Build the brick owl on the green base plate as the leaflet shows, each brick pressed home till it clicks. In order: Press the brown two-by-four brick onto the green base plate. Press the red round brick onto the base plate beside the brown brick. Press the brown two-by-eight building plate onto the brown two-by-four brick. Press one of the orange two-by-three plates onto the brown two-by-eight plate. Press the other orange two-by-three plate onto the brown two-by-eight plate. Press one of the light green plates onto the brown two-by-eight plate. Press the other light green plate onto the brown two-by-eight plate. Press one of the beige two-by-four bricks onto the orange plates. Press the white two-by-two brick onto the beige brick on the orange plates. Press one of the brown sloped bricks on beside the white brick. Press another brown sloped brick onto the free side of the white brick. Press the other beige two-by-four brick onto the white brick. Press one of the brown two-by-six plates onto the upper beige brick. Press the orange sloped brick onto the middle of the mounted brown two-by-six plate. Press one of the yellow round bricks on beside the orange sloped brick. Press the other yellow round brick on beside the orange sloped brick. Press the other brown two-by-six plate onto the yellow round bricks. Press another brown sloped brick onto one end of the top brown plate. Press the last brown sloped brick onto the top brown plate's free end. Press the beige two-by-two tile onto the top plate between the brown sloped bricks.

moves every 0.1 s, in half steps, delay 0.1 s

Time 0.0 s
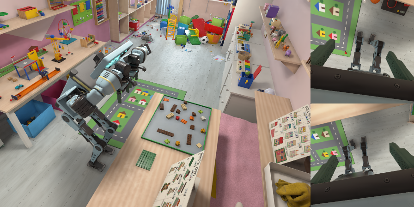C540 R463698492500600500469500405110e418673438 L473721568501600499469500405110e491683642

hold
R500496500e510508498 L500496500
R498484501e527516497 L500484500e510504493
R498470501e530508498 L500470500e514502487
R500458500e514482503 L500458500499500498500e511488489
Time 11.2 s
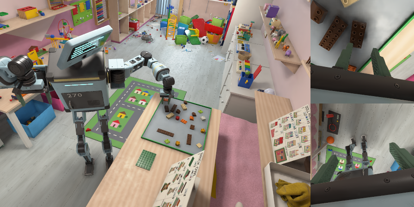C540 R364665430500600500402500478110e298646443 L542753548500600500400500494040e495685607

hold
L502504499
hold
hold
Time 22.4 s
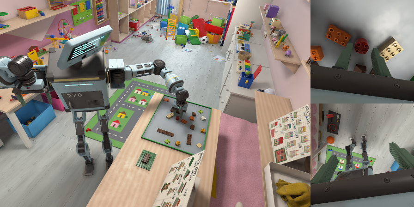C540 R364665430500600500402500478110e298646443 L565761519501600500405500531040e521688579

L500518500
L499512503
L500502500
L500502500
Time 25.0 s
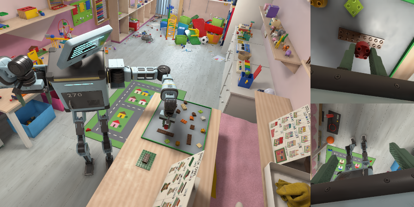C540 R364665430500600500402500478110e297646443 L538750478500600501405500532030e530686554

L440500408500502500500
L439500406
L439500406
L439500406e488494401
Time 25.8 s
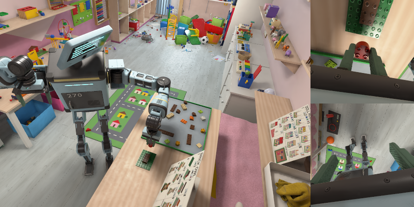C540 R364665430500600500402500478110e298646443 L511750438500600501405500532030e527685512

L440506410
L448512419e452502414
L462522441500500500500
L480526468
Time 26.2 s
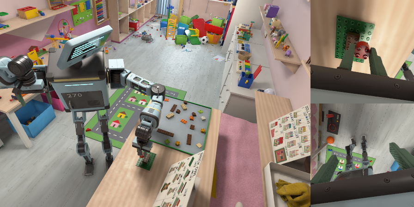C540 R364665430500600500402500478110e298646443 L498752418500600500406500533030e517686492

L491520489
L499506498
hold
hold
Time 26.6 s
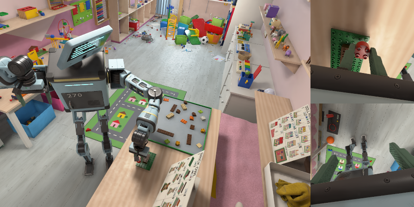C540 R364665430500600500402500478110e298646443 L495756414500600500406500533030e514688487

L500514500
L499528503502500499500
L499532503
L500526500
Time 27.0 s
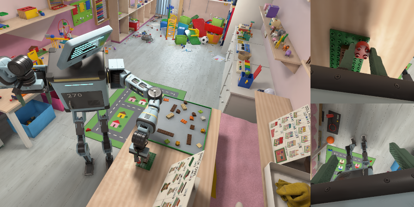C540 R364665430500600500402500478110e298646443 L495758414500600501406500533030e514689487

L500516500
L500508500
L500504500
hold
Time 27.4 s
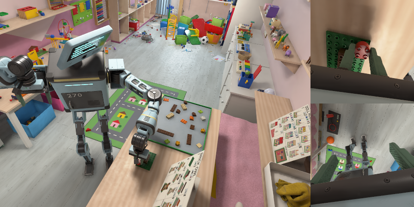C540 R364665430500600500402500478110e298646443 L495762414501600501406500533030e513691487

hold
hold
L500504500
L500508500
L500512500
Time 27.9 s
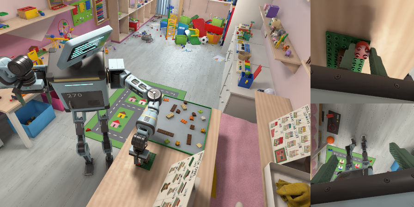C540 R364665430500600500402500478110e298646443 L495763414501600501406500533030e513691487

L500514500
L500520500
L500524500
hold
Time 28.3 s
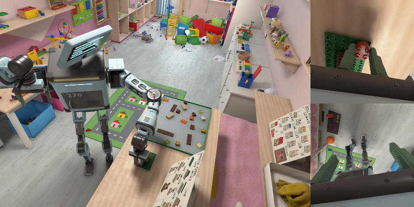C540 R364665431500600500402500478110e298646443 L495764414501600501406500533030e513692486

hold
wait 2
L500510500
L500502500500500500513
L500500500
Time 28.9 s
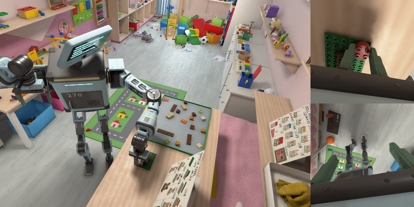C540 R364665430500600500402500478110e298646443 L495764414501600501406500533030e513692486

hold
hold
L500494500
L500476500
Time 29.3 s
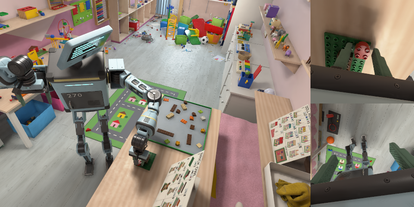C540 R364665430500600500402500478110e298646443 L495764414501600500406500533043e513692487

L501456502500498500500e505474504
L510446513500488500500
L517450527500476500500
L530464545500468500500
